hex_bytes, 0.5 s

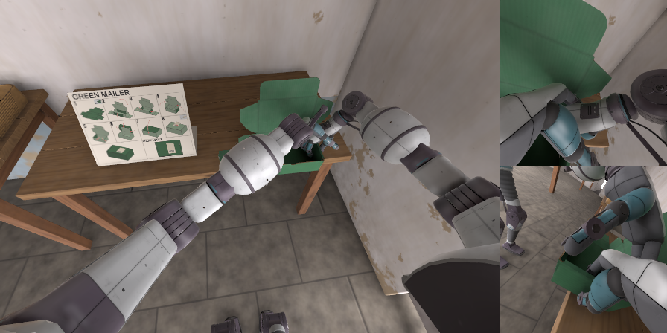R 284 716 580, 5 100 0, -99 5 -9, 5, tips 22 50 152, 30 75 154, 6 76 152. L 293 613 572, 80 60 3, 27 -32 -91, 119, tips 21 14 152, 30 -129 154, 9 -129 155. Base. Camera 744, 0 82 57, 100 0 0

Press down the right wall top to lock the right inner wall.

800800800800800800F007ED78782580786781B7FF82E8118008008008008008000008008008008008008007CA7F47EE800800800
